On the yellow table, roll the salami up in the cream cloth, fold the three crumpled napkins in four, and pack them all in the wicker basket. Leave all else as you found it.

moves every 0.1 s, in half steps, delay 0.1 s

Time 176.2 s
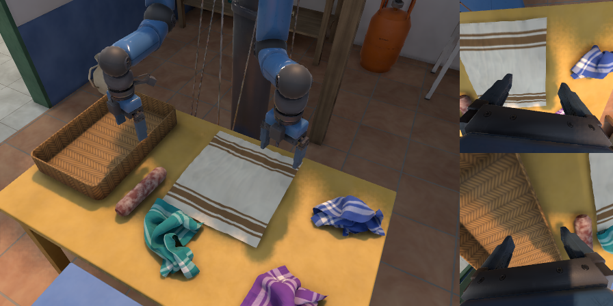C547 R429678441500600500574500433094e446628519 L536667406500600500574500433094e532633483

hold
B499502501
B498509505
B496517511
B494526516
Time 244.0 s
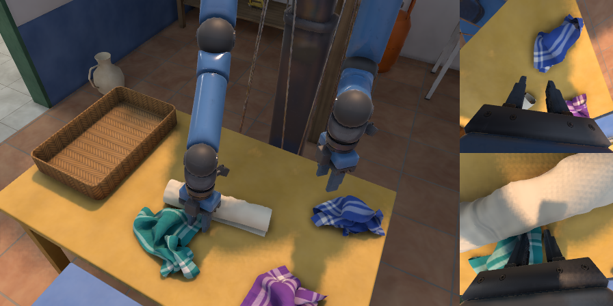C547 R482703375494599489588500452031e493608451 L563669385500600500528500404041e591633456

hold
hold
hold
hold
hold
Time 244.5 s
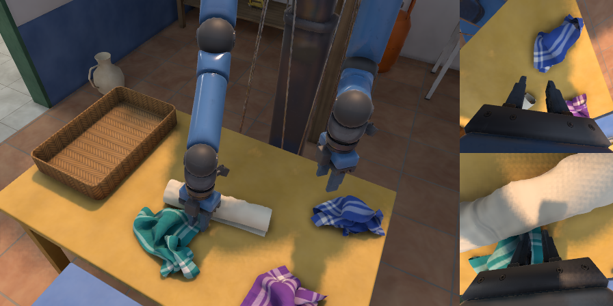C547 R482703375494599489588500452024e493608452 L563669385500600500528500404041e591633456

R502504501500500500493
hold
hold
R499506502
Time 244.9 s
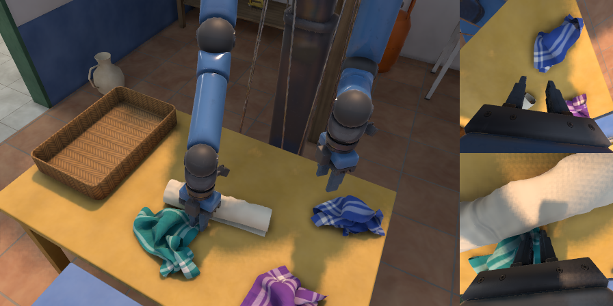C547 R482703375494599489588500452018e493608451 L563669385500600500528500404041e591633456

R499506502500500500493
hold
hold
hold
R502504501501500498497
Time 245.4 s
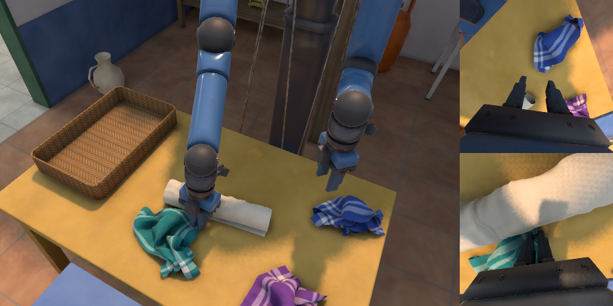C547 R482703375493599490588501452011e493608451 L563669385500600500528500404041e591633456

R502504501501500498504
R501504502500500500490
R501504502500500500503
R501506502500500500495
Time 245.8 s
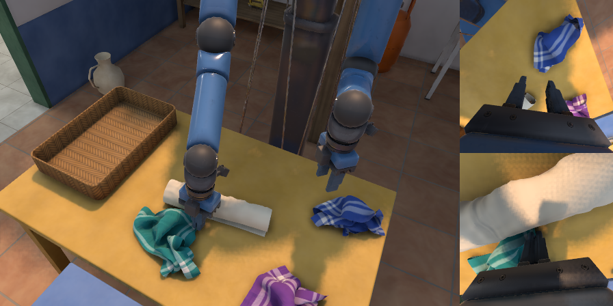C547 R482703374494599490588501452002e493608451 L563669385500600500528500404041e591633456

hold
hold
hold
hold
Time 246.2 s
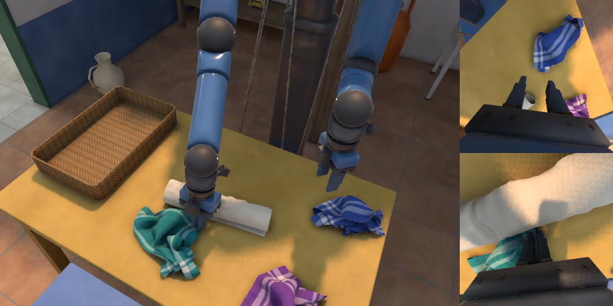C547 R482703374494599490588501452002e493607451 L563669385500600500528500404041e591633456

hold
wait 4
R496482499496500501500
R494462500493500502500
R491454502494502500500
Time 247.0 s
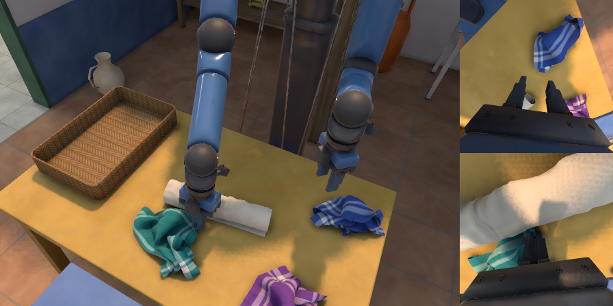C547 R481700374493599488588500452002e493613456 L563669385500600500528500404041e591633456

R488454505494504500500
R482458512494506498500
R477464517495510495500
R470470521495512495500
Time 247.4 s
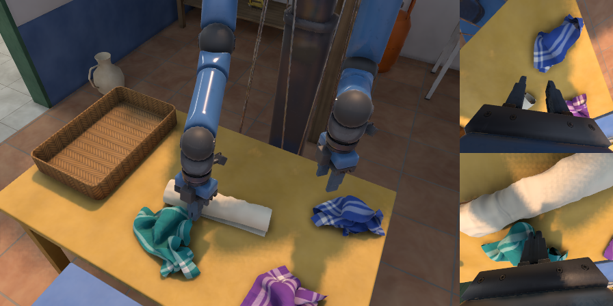C547 R478691376493598483586497449002e492618465 L563669385500600500528500404041e591633456

R464474526495510495500
R461476531493510494500
R458478532493510494500
R461482531496510493500
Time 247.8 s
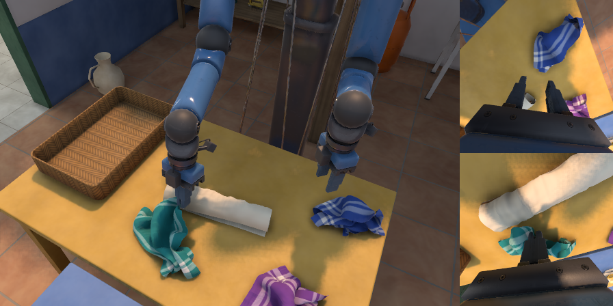C547 R470685382496598479581491443002e489623473 L563669385500600500528500404041e591633456

R461486529496512493500
R461490531494510492500
R458492532492510490500
R456490534492510490500
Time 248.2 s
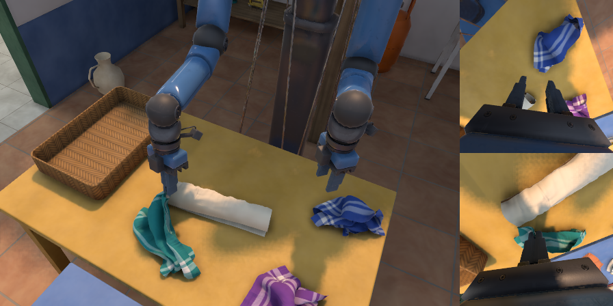C547 R461682389501597475576483437002e487626480 L563669385500600500528500404041e591633456

R455490536492508490500
R458492534492508490500
R463494532494510490500
R469494523494510490500
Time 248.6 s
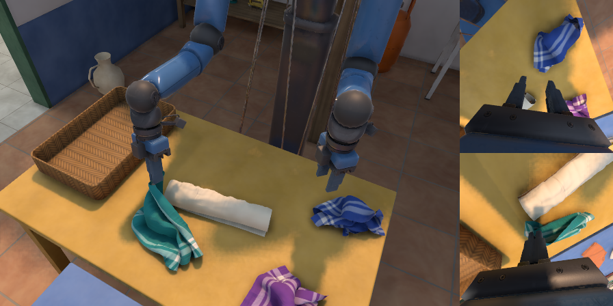C547 R452680397507595469569473433002e484628486 L563669385500600500528500404041e591633456

R477496517494508490500
R487498509495504495500
R497500503499502498500
hold
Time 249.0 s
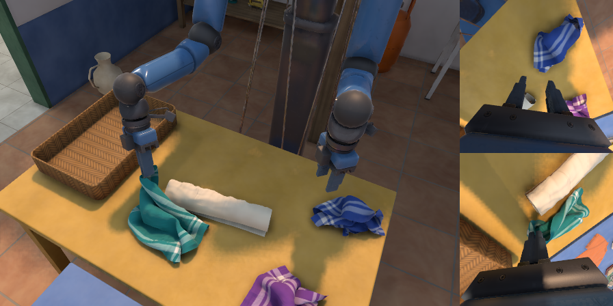C547 R447679400510593465565467431002e483628488 L563669385500600500528500404041e591633456

R500498500
hold
R499492496498494506500
R501480490496482514500
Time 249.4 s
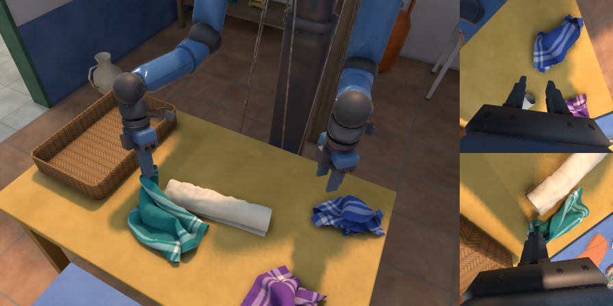C547 R447679400510593465565467431002e483628488 L563669385500600500528500404041e591633456

R500466485495474519500
R501456480494470521500
R502450476496470522500
R501446473496472522500
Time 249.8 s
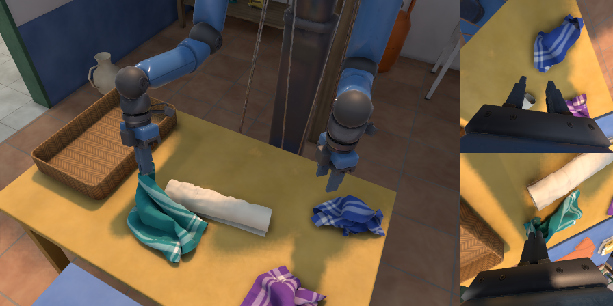C547 R448671396504593463581476447002e484627486 L563669385500600500528500404041e591633456

R501444473494472521500
R502440476494470521500
R506440477496470522500
R508442479496472522500
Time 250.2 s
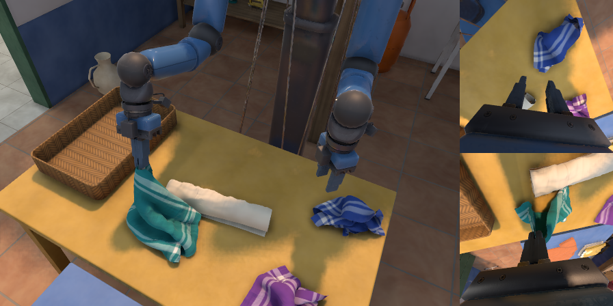C547 R448658390497592460594489467002e484626482 L563669385500600500528500404041e591633456

R507444483496472524500
R509446488496472524500
R512448493498474524500
R514448495498474524500
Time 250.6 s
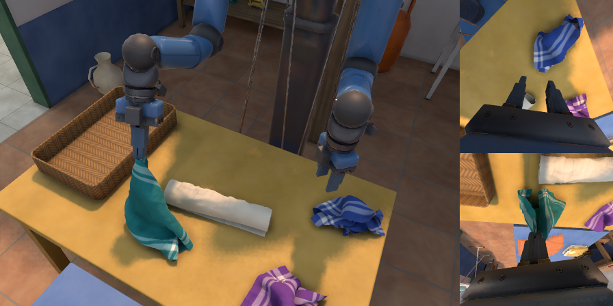C547 R450646387489589456599506488002e485625480 L563669385500600500528500404041e591633456

R514448495499476527500
R516450496499476527500
R517450498499476527500
R518448501499474527500
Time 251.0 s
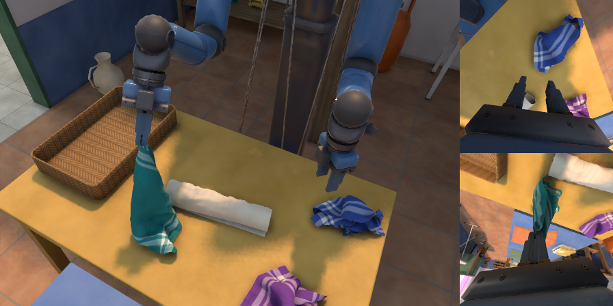C547 R453635386480586452596526507002e487625479 L563669385500600500528500404041e591633456

R520450503499474527500
R520450503499476527500
R519450505499476527500
R517452505499476527500
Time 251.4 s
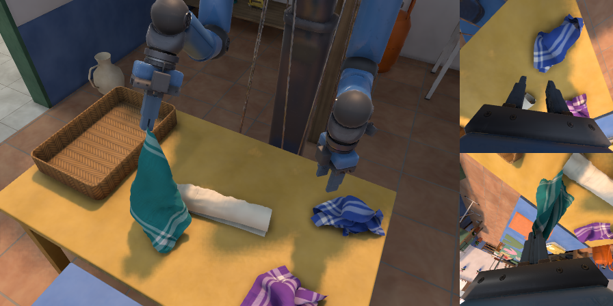C547 R458623386473580447586545525002e490625478 L563669385500600500528500404041e591633456

R517454507499476527500
R516452508499474527500
R519452513499474527500
R522452520501476527500
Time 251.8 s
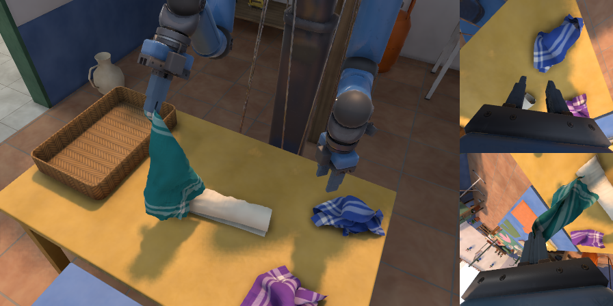C547 R461613388468574441568562540002e492626479 L563669385500600500528500404041e591633456

R522452525503478528500
R523452529504476526500
R524458527502476525500
R519466524501476527500
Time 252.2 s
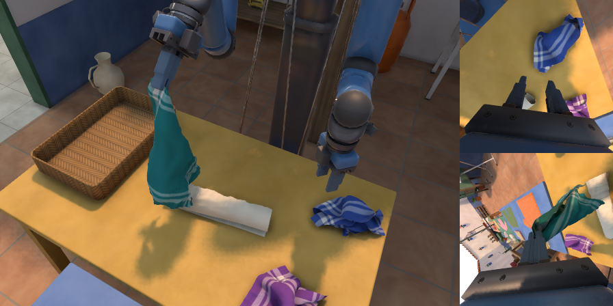C547 R467602394465568436546572551002e495626479 L563669385500600500528500404041e591633456

R512478516503482521500
R505490505501492511500
R500498500
hold
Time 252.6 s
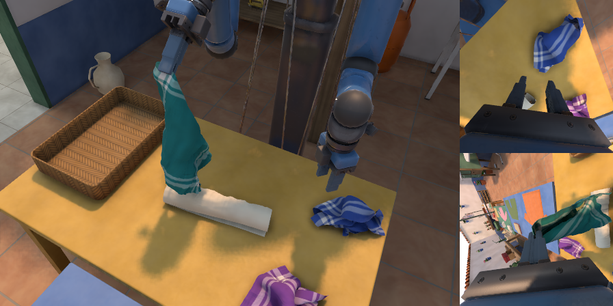C547 R469598396463564433530577556002e496627481 L563669385500600500528500404041e591633456

hold
hold
B492500500
B479500500
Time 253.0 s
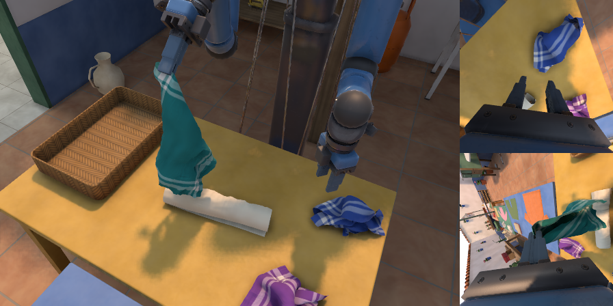C547 R469598396463564433531577556002e496627482 L563669385500600500528500404041e592633457

B463500500
B452500500
B446500500
B446500500
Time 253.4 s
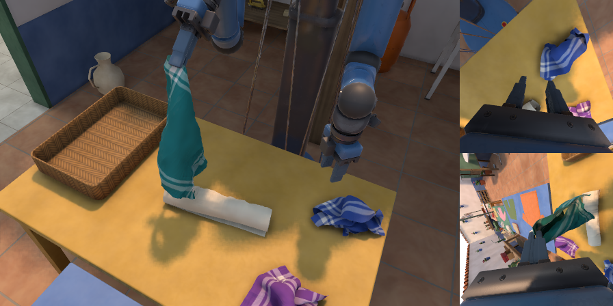C547 R477599411463564433531577556002e505627498 L571669400500600501528501404041e601633474

B452500500
B464500500
B479500500
hold
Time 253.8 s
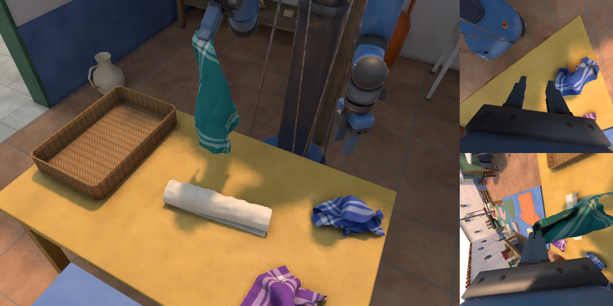C547 R487598430463563432530577556002e514627514 L581668419499600499528500404041e609633489

hold
hold
hold
hold
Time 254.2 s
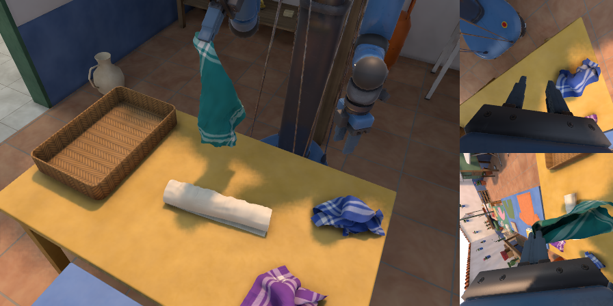C547 R486599428463564433531577556002e513627513 L580669417500600500528500404041e609633488

hold
hold
hold
hold
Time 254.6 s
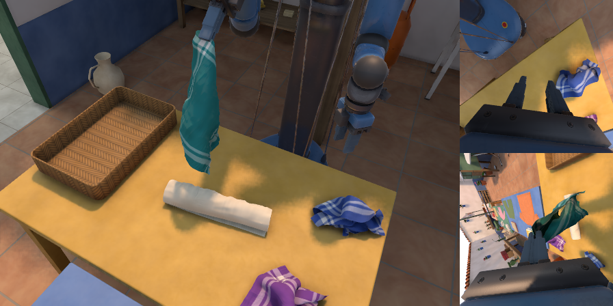C547 R487598430463564432531577556002e513627513 L581668418500600500528500404041e609633489

hold
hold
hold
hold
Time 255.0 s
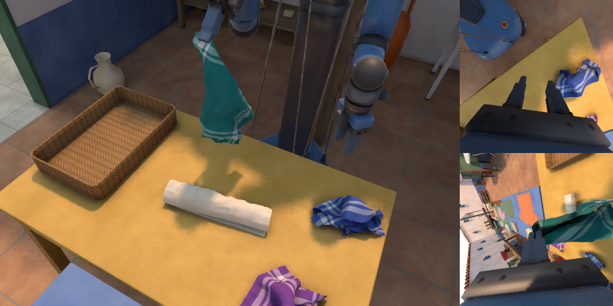C547 R487599429463564433531577556002e513627513 L580669418500600500528500404041e609633489

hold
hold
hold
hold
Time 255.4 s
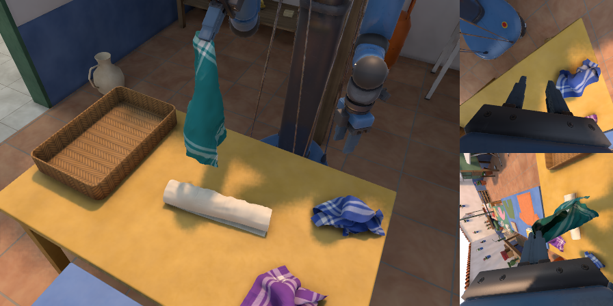C547 R487598429463564433531577556002e513627513 L581669418500600500528500404041e609633489

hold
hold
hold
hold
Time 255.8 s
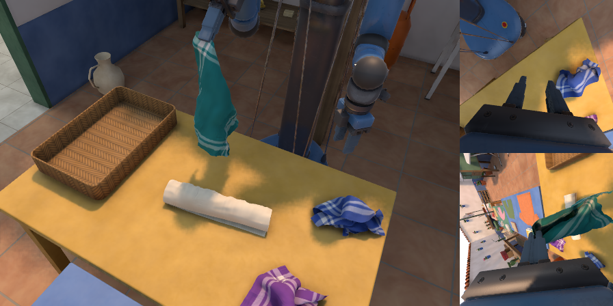C547 R487598429463564433531577556002e513627513 L581669418500600500528500404041e609633489

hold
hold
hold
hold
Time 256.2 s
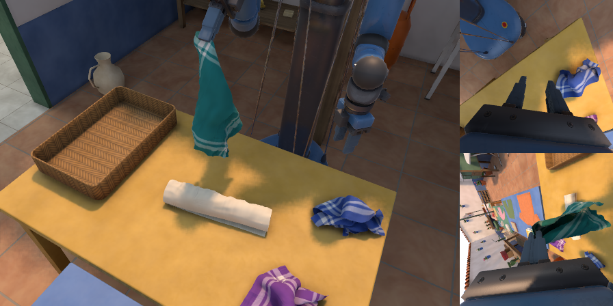C547 R487598429463564433531577556002e513627513 L580669418500600500528500404041e609633489

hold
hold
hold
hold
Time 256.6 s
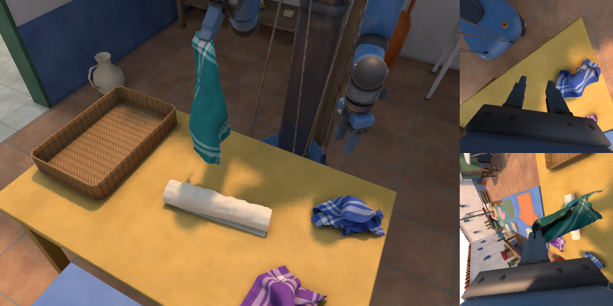C547 R487598429463564433531577556002e513627513 L581669418500600500528500404041e609633489

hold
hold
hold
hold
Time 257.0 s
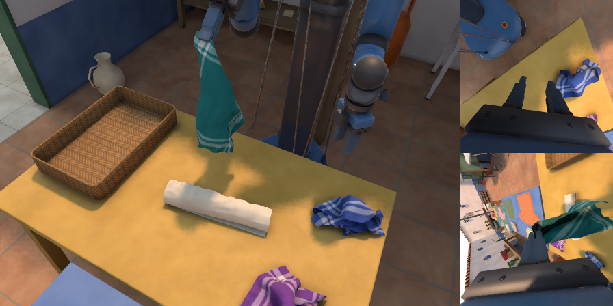C547 R487598429463564433531577556002e513627513 L580669418500600500528500404041e609633489

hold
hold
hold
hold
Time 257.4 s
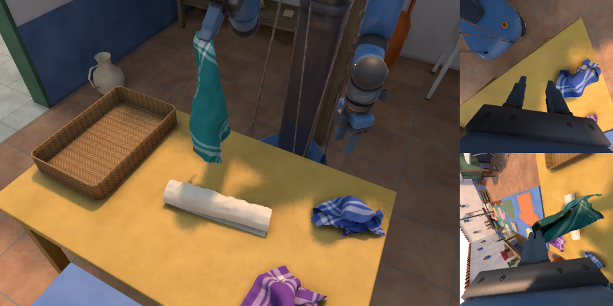C547 R487598429463564433531577556002e513627513 L580669418500600500528500404041e609633489

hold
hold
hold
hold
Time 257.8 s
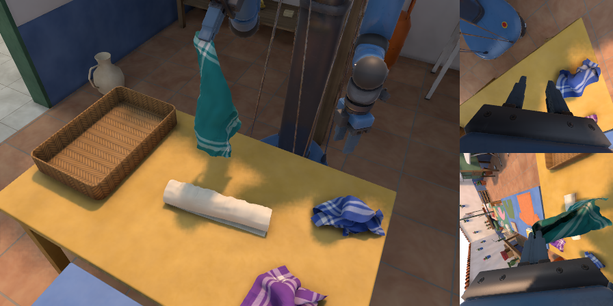C547 R487598429463564433531577556002e513627513 L580669418500600500528500404041e609633489

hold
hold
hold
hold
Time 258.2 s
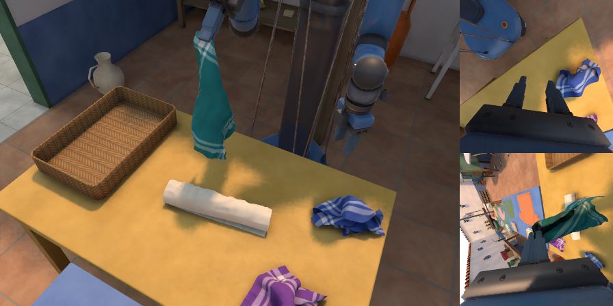C547 R487598429463564433531577556002e513627513 L580669418500600500528500404041e609633489

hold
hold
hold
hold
